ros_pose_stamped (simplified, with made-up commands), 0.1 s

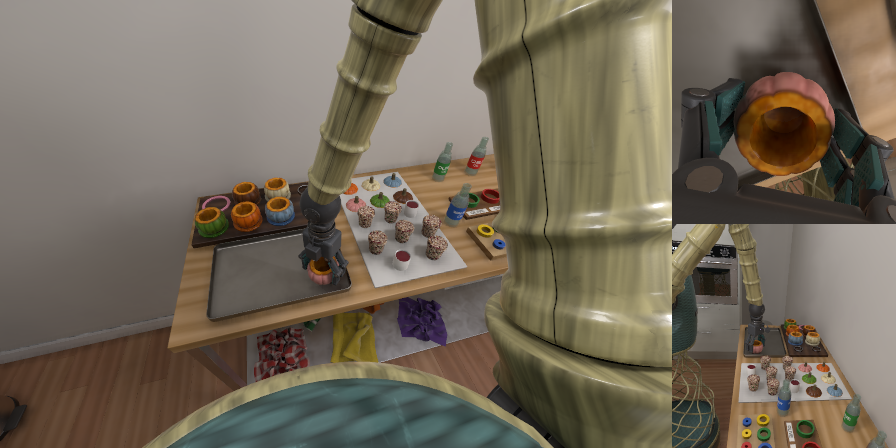R 527 -105 38, 0 1 -100, -74 -68 0, 84. Base. Head -16 45. Camera 128 -23 620, 67 -20 -71, -28 -96 0
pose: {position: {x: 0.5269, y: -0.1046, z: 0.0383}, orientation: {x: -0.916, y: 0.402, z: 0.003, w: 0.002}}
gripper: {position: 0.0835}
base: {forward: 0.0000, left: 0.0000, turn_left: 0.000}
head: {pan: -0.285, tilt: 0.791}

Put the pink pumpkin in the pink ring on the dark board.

pose: {position: {x: 0.5309, y: -0.1015, z: 0.0575}, orientation: {x: -0.916, y: 0.402, z: 0.002, w: 0.002}}
gripper: {position: 0.0805}
